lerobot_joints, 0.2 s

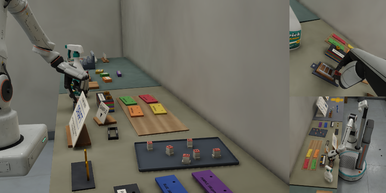R joints -81 16 116 -65 57 93, 261 502 53, 0 0 -100, 99 12 0, 4, tips 21 49 176, 22 85 178, 10 64 89, -15 61 79, -31 59 72. Torso joints 495. Base. Camera 518 -1075 464, 4 97 -25, 100 -5 -3
{"j1.pos": -81.2, "j2.pos": 15.8, "j3.pos": 115.7, "j4.pos": -65.2, "j5.pos": 57.3, "j6.pos": 93.2, "grip.pos": 3, "thumb_x.pos": 21.4, "thumb_y.pos": 49.4, "thumb_z.pos": 175.9, "index_x.pos": 22.1, "index_y.pos": 85.3, "index_z.pos": 177.8, "middle_x.pos": 9.7, "middle_y.pos": 64.0, "middle_z.pos": 89.2, "ring_x.pos": -14.6, "ring_y.pos": 61.0, "ring_z.pos": 79.4, "little_x.pos": -31.1, "little_y.pos": 59.3, "little_z.pos": 72.0, "t1.pos": 495.5, "forward.pos": 0.0, "left.pos": 0.0, "turn_left.pos": 0.0}

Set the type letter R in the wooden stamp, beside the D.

{"j1.pos": -81.1, "j2.pos": 15.7, "j3.pos": 115.7, "j4.pos": -65.1, "j5.pos": 57.3, "j6.pos": 93.0, "grip.pos": 4, "thumb_x.pos": 21.4, "thumb_y.pos": 48.3, "thumb_z.pos": 175.9, "index_x.pos": 22.2, "index_y.pos": 86.0, "index_z.pos": 177.6, "middle_x.pos": 9.6, "middle_y.pos": 64.1, "middle_z.pos": 89.3, "ring_x.pos": -15.0, "ring_y.pos": 61.5, "ring_z.pos": 79.0, "little_x.pos": -30.4, "little_y.pos": 59.2, "little_z.pos": 71.9, "t1.pos": 495.5, "forward.pos": -0.1, "left.pos": 0.2, "turn_left.pos": 0.0}
